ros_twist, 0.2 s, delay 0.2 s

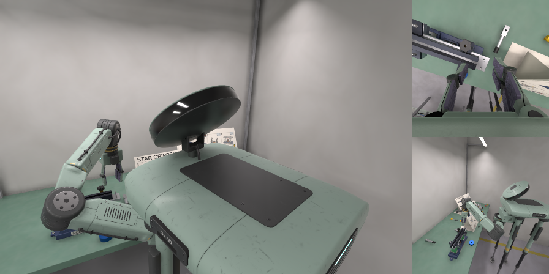R 629 80 1063, 12 2 -99, 9 -100 -1, 53. Base. Camera -287 359 1580, 69 -64 -33, -67 -74 3

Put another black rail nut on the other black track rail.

twist: {linear: {x: -0.150, y: -0.197, z: 0.044}, angular: {x: -0.14, y: 0.04, z: 0.08}}
gripper: {position: 0.053}
cmd_vel: {linear: {x: 0.000, y: 0.000}, angular: {z: 0.00}}
